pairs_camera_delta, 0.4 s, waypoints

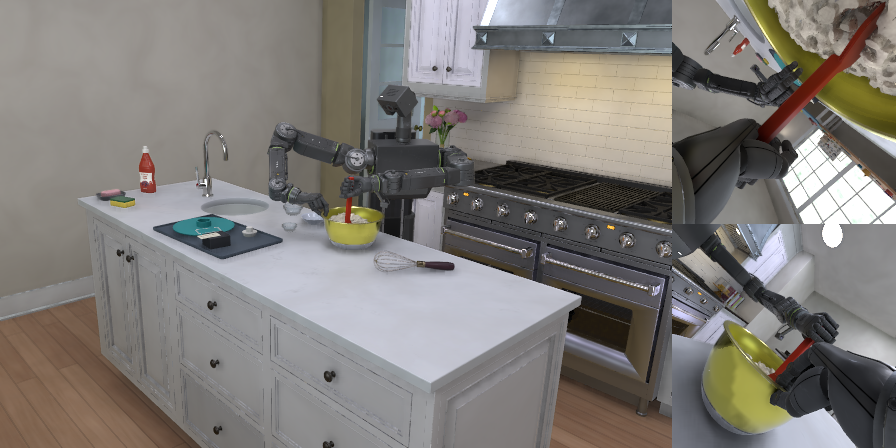R -41 -36 2183, 56 83 4, 76 -50 -42, 0, tips 13 30 104, 19 40 104, 5 43 104, -8 37 47, -18 35 42. L 21 -108 2061, -59 26 -76, 81 14 -58, 0, tips 29 -55 86, 18 -35 53, 5 -34 53, -8 -32 49, -18 -31 46. Base. Camera 711, 2 -96 -29

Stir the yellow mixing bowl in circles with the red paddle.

R: position x=+2 y=+0 z=+0 rotation rx=+0.0 ry=+0.2 rz=-0.2 thumb thumb_x=+10 thumb_y=+30 thumb_z=-15 index index_x=-4 index_y=-17 index_z=-10 middle middle_x=-2 middle_y=-15 middle_z=-10 ring ring_x=+0 ring_y=+0 ring_z=+0 little little_x=+0 little_y=+0 little_z=+0 | L: position x=+80 y=+1 z=+0 rotation rx=-0.6 ry=-2.0 rz=-0.1 thumb thumb_x=+0 thumb_y=-1 thumb_z=+0 index index_x=+0 index_y=-1 index_z=-1 middle middle_x=+0 middle_y=-1 middle_z=+0 ring ring_x=+0 ring_y=+0 ring_z=+0 little little_x=-1 little_y=-4 little_z=-5 | base forward=+0 left=+0 turn_left=+0.0
